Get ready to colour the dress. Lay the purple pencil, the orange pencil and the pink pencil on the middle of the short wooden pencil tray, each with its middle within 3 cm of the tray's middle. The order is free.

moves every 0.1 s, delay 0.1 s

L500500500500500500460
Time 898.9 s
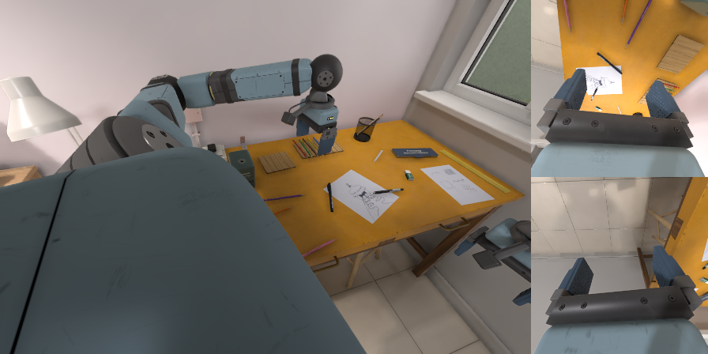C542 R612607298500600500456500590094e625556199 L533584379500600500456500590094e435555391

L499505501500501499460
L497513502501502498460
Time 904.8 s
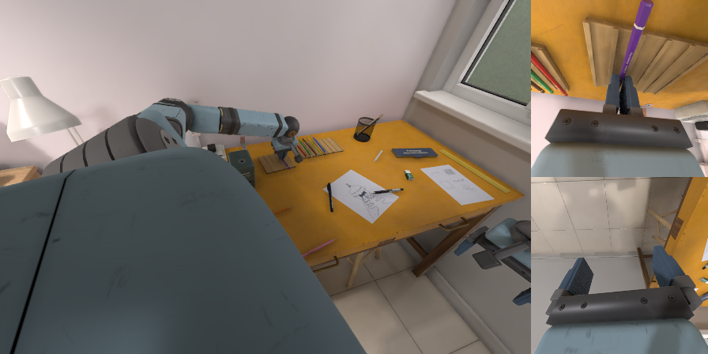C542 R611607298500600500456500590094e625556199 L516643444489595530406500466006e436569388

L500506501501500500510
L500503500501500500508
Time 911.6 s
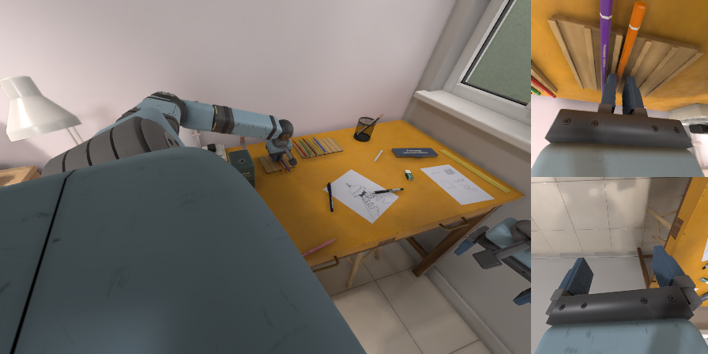C542 R611607298500600500456500590094e625556199 L511645442489595531406500465014e432565388

L503486490500504500500
L508482474500510501500
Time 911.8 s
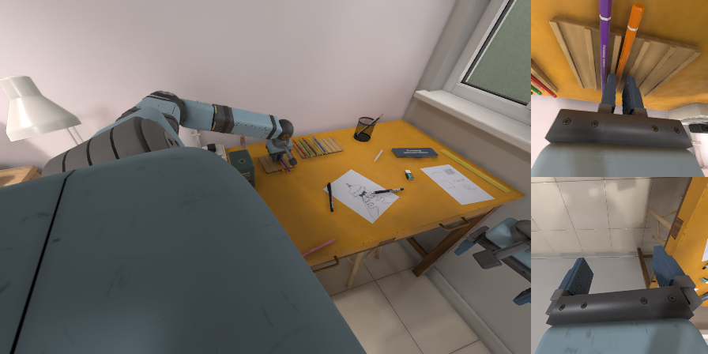C542 R611607298500600500456500590094e625556199 L511644441489595531406500466014e431564388

L513483456500518501500
L515489445500522500500
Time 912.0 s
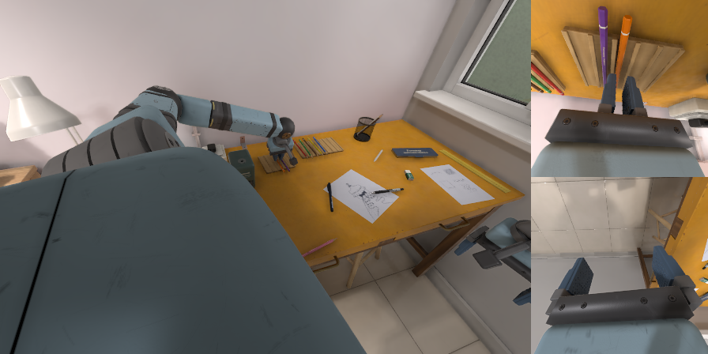C542 R611607298500600500456500590094e625556199 L513640436491594532404500473014e430560388

L516496441499523500514
L518500439499524500500
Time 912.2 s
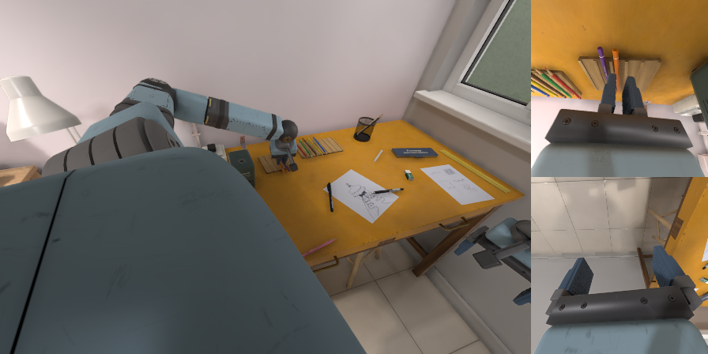C542 R611607298500600500456500590094e625556199 L516637424496594533401500489014e427556388

L518501438500524500500
L517501438500524500500e503506500
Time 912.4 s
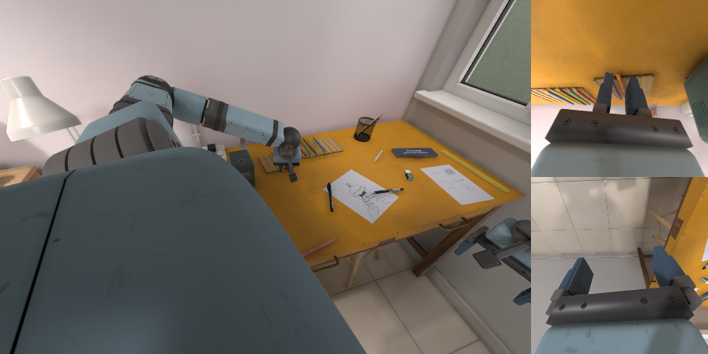C542 R611607298500600500456500590094e625556199 L520637411502594533400500508028e427555388

L517501439499524500500e505510500
L518501439499524500500
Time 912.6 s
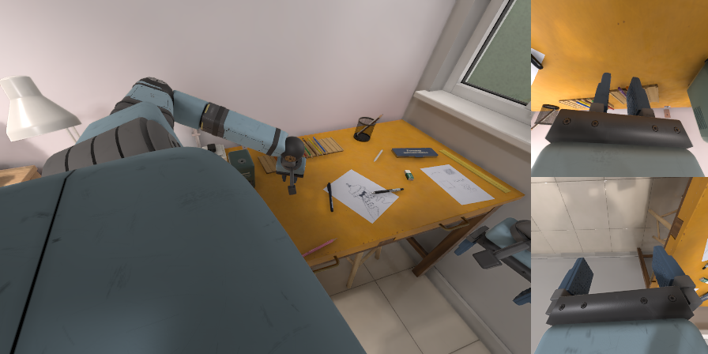C542 R611607298500600500456500590094e625556199 L524637397508594532403499526028e427556388

L517501438499524500500
L517500438500524500500
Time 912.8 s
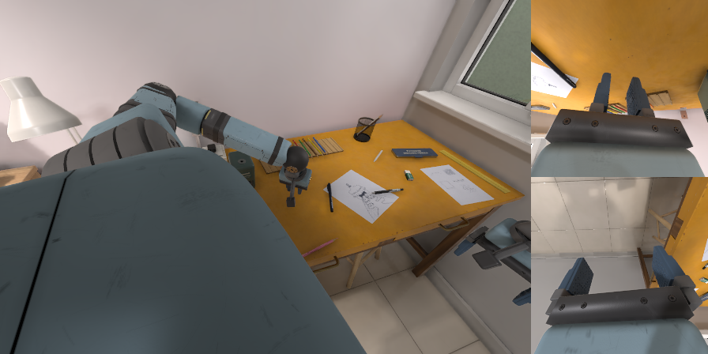C542 R611607298500600500456500590094e625556199 L528637383514595530410500543028e429560388

L517501438500524500500
L516504438499523500500
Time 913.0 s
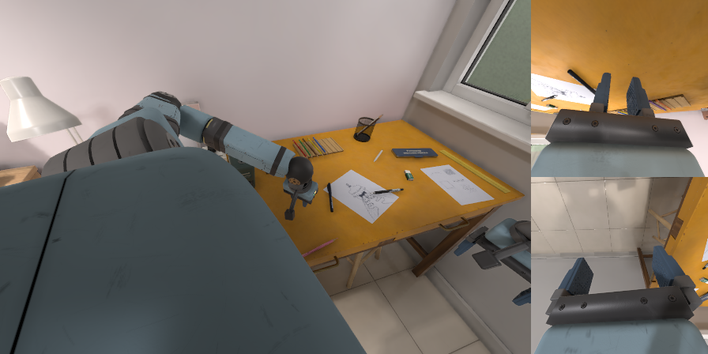C542 R611607298500600500456500590094e625556199 L532637369519594527419499559028e431567387

L515508440499523500500
L514511446500521500500e521535492
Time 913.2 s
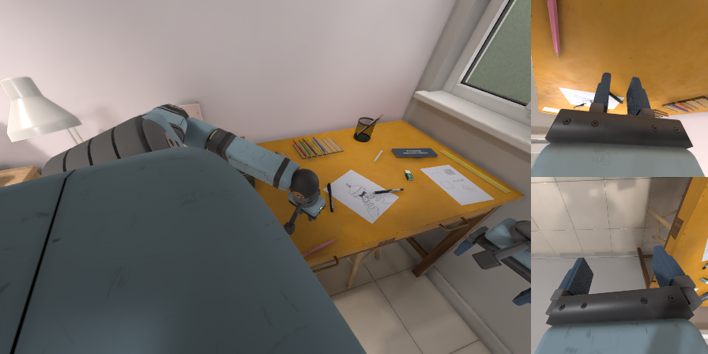C542 R611607298500600500456500590094e625556199 L535638355523595522431500573028e435575386

L512511455500517500500
L507508471500511500500
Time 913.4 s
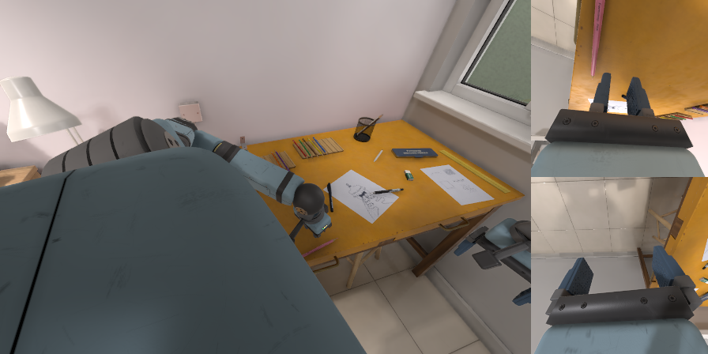C542 R612607298500600500456500590094e625556199 L538640343527595518444500583028e440583384

L503506485499505500500
hold
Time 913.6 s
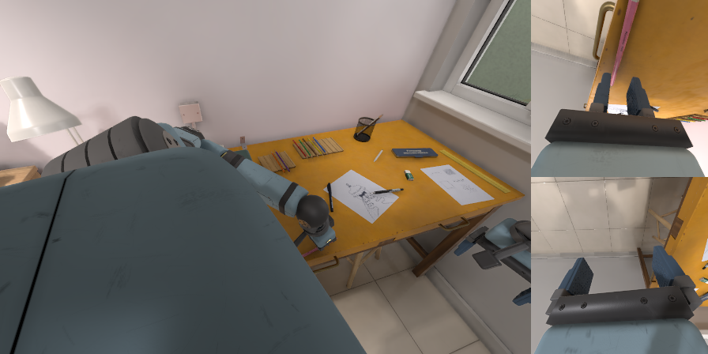C542 R611607298500600500456500590094e625556199 L540642336528595516452499588028e443588382

L500501499
hold
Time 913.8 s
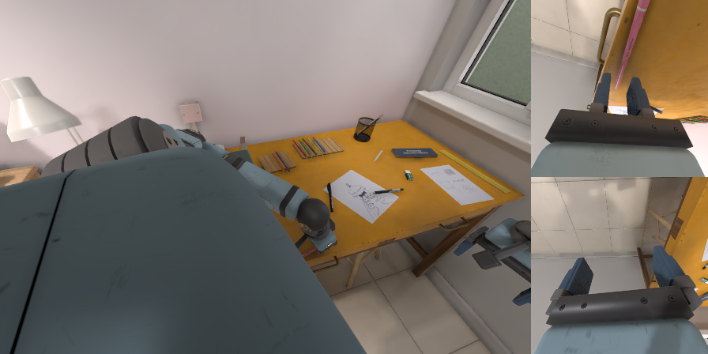C542 R612607298500600500456500590094e625556199 L540643335528595515453500588028e444589382

hold
L500504501
L500508501
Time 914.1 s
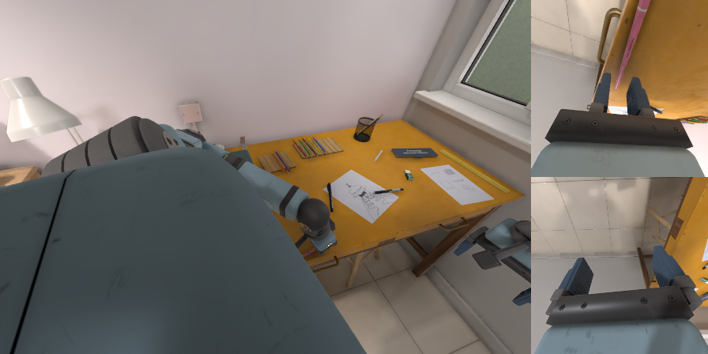C542 R611607298500600500456500590094e625556199 L540643335528595515453500588028e444589382

L499510501
L499510500500501500500
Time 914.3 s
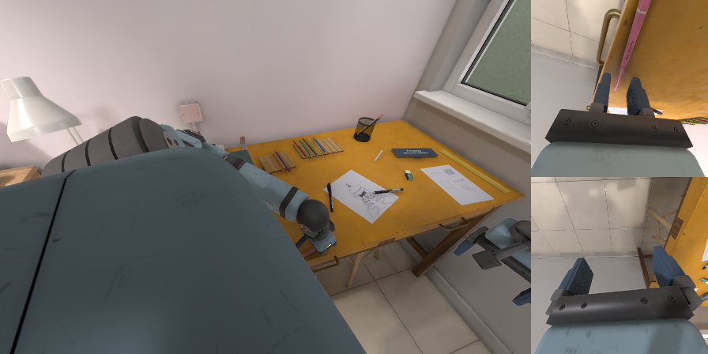C542 R611607298500600500456500590094e625556199 L540645335528595515453500588028e443590381

L500508500
L500504500500500499472
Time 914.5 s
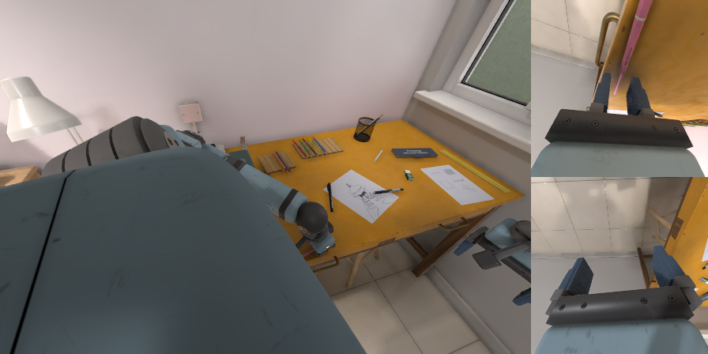C542 R611607298500600500456500590094e625556199 L540647335528595515454500589028e443590381

L500502500
hold
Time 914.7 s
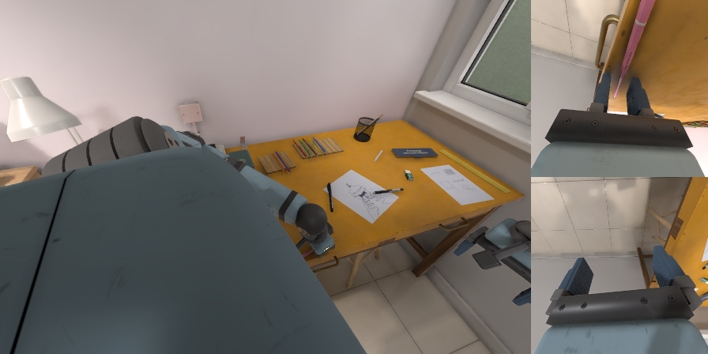C542 R611607298500600500456500590094e625556199 L540648335529595515454500589028e443590381

hold
L500498500
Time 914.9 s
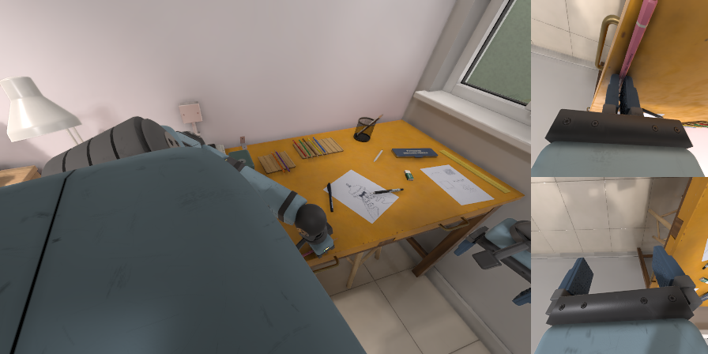C542 R611607298500600500456500590094e625556199 L540648335529594515454500589006e443590381

L500492501
L499484504500498500500
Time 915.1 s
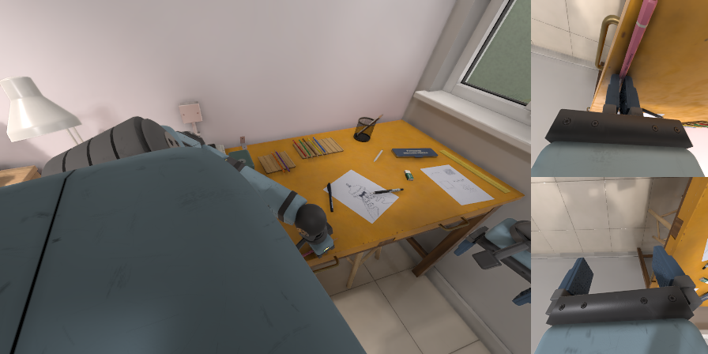C542 R611607298500600500456500590094e625556199 L540648335529594515454500589006e443590381

L495478518500493500500
L490477534500487501500
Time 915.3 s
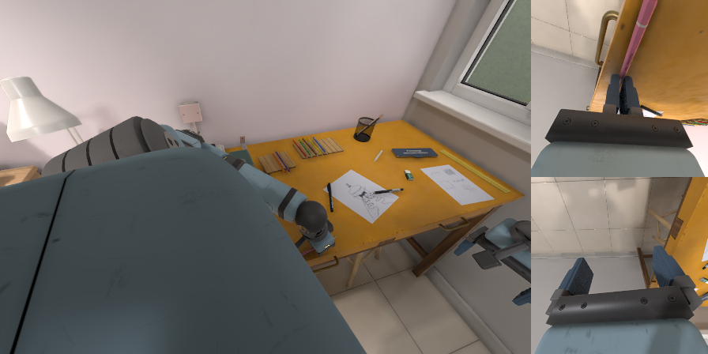C542 R611607298500600500456500590094e625556199 L540645336529594515453500588006e442589382

L485484549500482501500
L482492558500478500500
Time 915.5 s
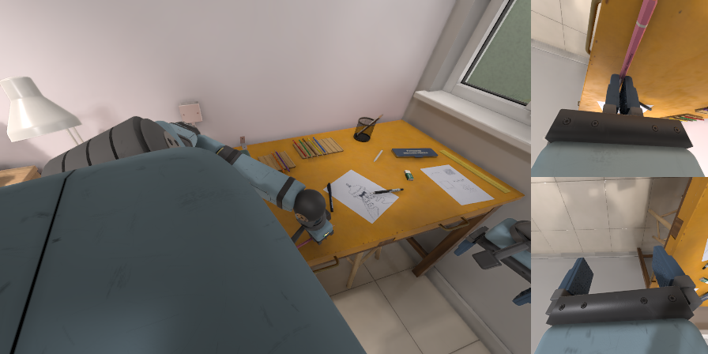C542 R611607298500600500456500590094e625556199 L538639343527595518444500583006e439582384

L481497561501476500500
L481499561501476500500
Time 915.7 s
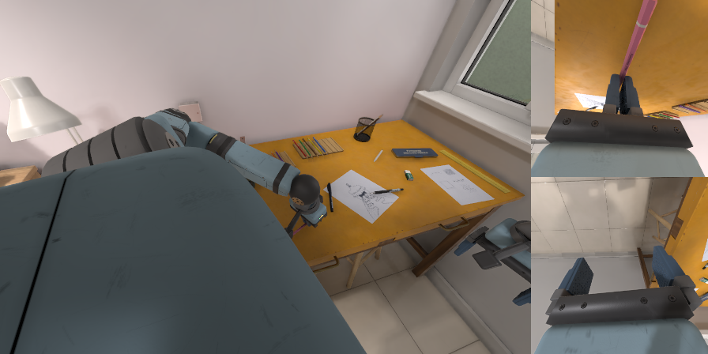C542 R612607298500600500456500590094e625556199 L534638356524595522431500573006e434573386

L480500562500476500500
R500500500 L479500562500476500500
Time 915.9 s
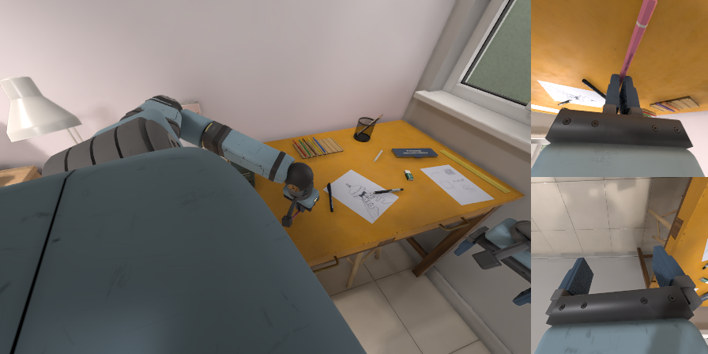C542 R611607298500600500456500590094e625556199 L530637369519595526419500559006e430565387

L480500561500476500500
L480500560501476500500
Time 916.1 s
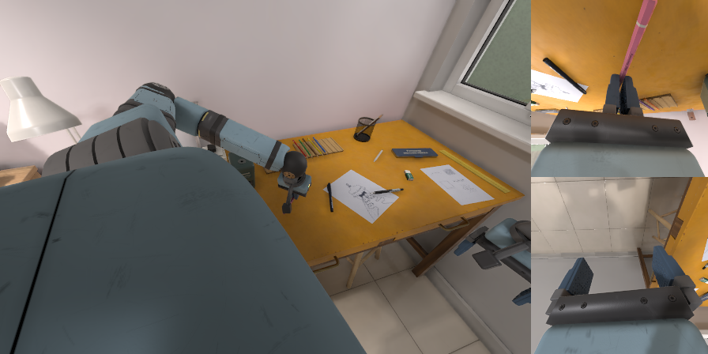C542 R611607298500600500456500590094e625556199 L525637383514595529410500543006e427557388

L480500560501476500500
L479500561500476500500
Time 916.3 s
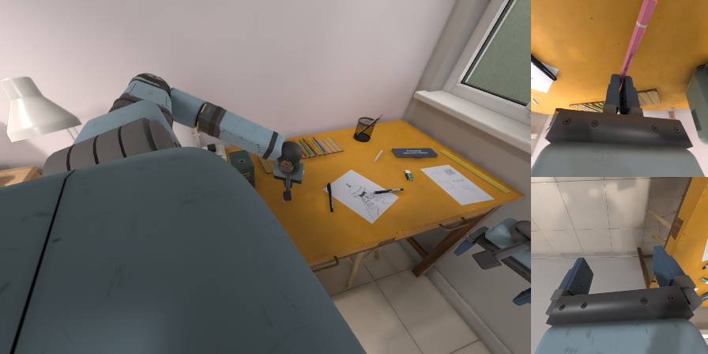C542 R611607298500600500456500590094e625556199 L520637396508595531403500525006e425553388

L479502560500476500500
L479505559501476500500
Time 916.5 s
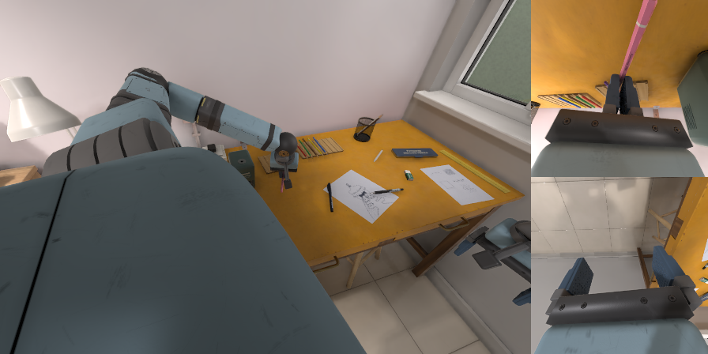C542 R611607298500600500456500590094e625556199 L516638410502595532400500507006e425550388

L481509555501477500500
L483510548500480500500
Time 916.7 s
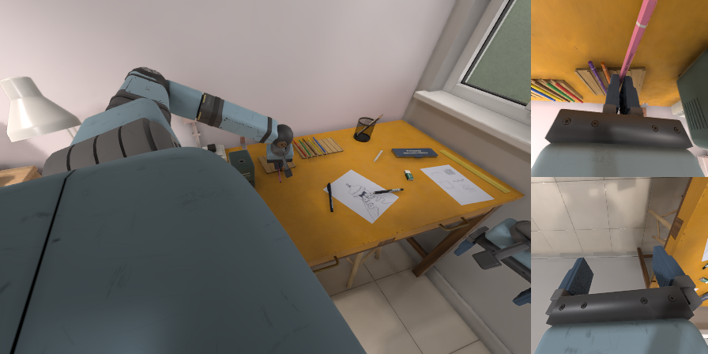C542 R611607298500600500456500590094e625556199 L511639423496595532401500488006e425551388

L489509533500486500500
L494506519501492501500e506508501
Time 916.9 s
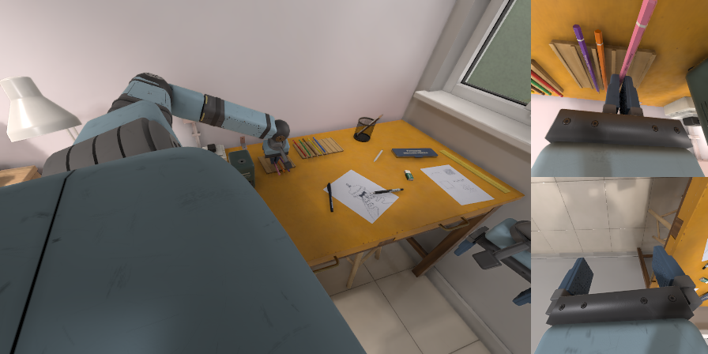C542 R611607298500600500456500590094e625556199 L507641434491595531404500472006e426554388

L497503508
L500500502500500500500
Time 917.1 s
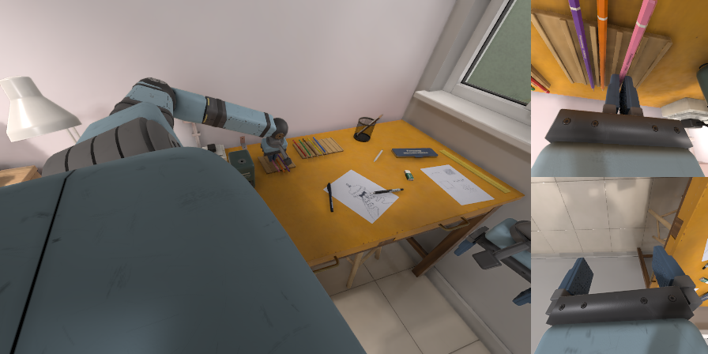C542 R612607298500600500456500590094e625556199 L505642439489595530406500465006e428556388

hold
hold
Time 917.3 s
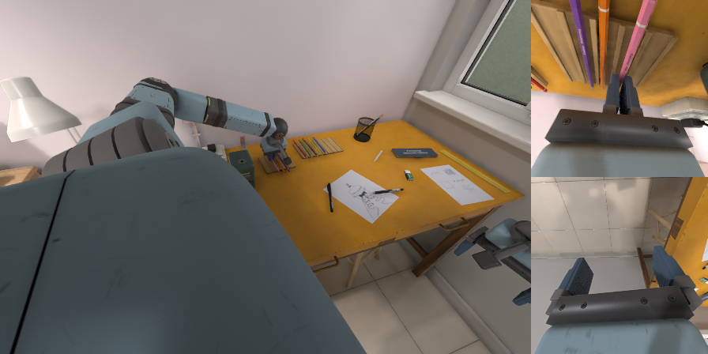C542 R611607298500600500456500590094e625556199 L505642440489595531406500465006e428556388

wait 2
L500504500
L499507500
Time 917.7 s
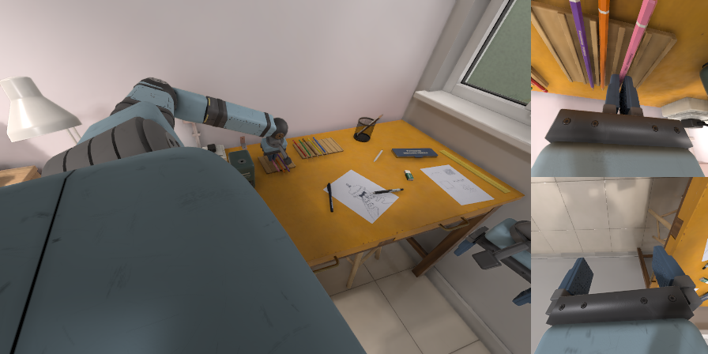C542 R611607298500600500456500590094e625556199 L505642440489595530406500465006e428556388

L499508500
L500506500500500500510
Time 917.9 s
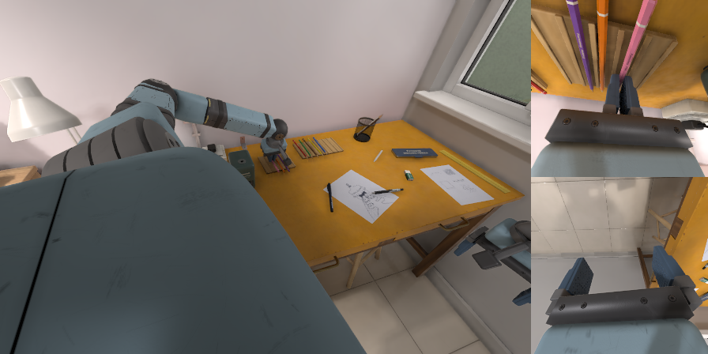C542 R611607298500600500456500590094e625556199 L505644440489595530406500465006e428557388

L500503500500500500508
hold
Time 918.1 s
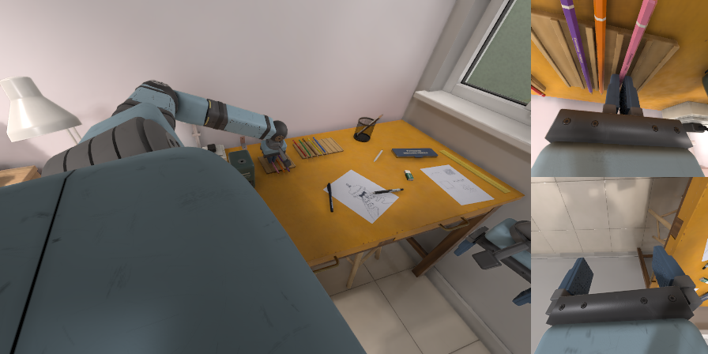C542 R611607298500600500456500590094e625556199 L505645440489595530406500465006e428558388

hold
L500498500
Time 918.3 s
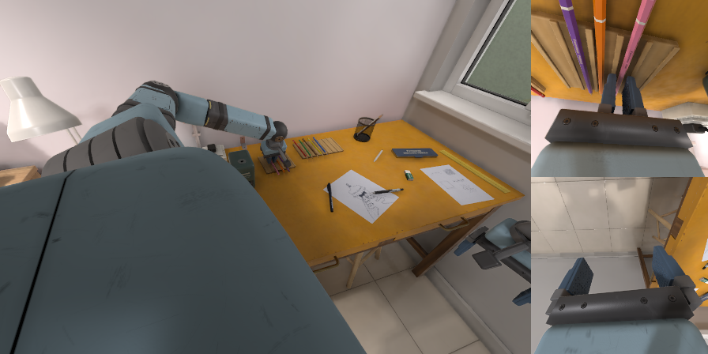C542 R611607298500600500456500590094e625556199 L505646440489595530406500465014e428558388

L500492500
L500484499
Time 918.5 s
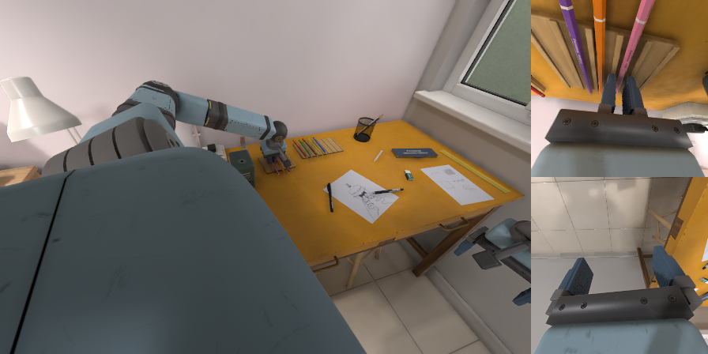C542 R611607298500600500456500590094e625556199 L505645440489595530406500465014e428558388

L498473492
L496465483500500500514
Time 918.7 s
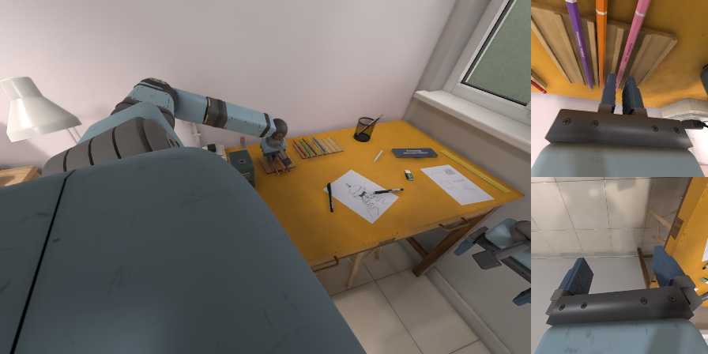C542 R611607298500600500456500590094e625556199 L505642439489595530406500465014e428556388

L493464475
L492469472
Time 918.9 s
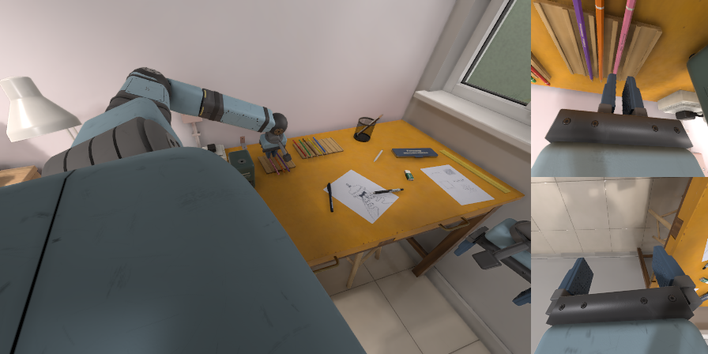C542 R612607298500600500456500590094e625556199 L504634436489595531406500465014e425548388

L493479476
L495489483
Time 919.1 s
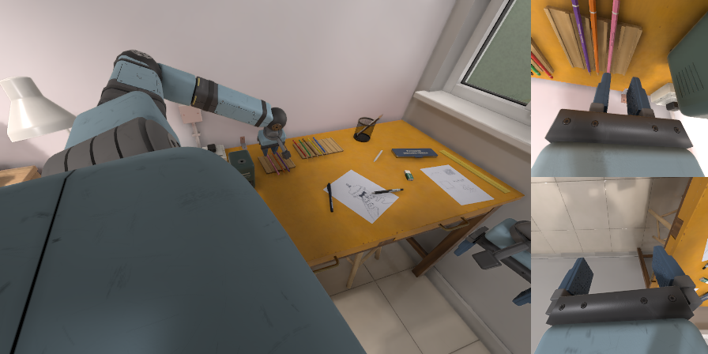C542 R612607298500600500456500590094e625556199 L502627430489594531406500466028e423539388

L497497492
L499500498
